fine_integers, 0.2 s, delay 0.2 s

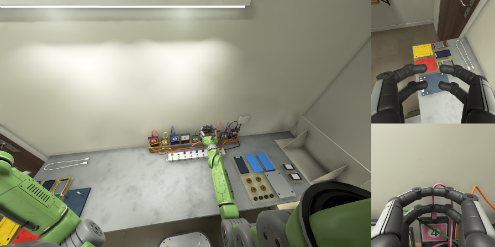R 676 -242 196, 99 -5 10, -4 -100 0, 0, tips 19 -5 131, 18 6 132, -18 7 132, -18 -7 132. L 353 592 329, 16 62 -77, 97 -26 0, 21, tips 18 18 131, 18 -18 131, -18 -18 131, -18 18 130. Base. Camera 110 -10 802, 71 -11 -69, -15 -99 0
67644,-24239,19584,20872,-506,23055,0,1939,-492,13132,1842,598,13169,-1842,734,13185,-1842,-715,13151,35341,59168,32930,-20742,-15967,-7516,2084,1842,1844,13104,1842,-1841,13056,-1842,-1765,13080,-1842,1846,13011,0,0,0

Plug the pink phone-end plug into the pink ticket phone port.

67731,-24259,19873,21084,-531,22894,0,1896,1811,10797,1842,-2888,9506,-1842,-2840,9519,-1842,2786,9518,35636,59082,32900,-20746,-15956,-7487,2059,1842,1851,13101,1842,-1796,13124,-1842,-1757,13087,-1842,1854,13004,2,9,3
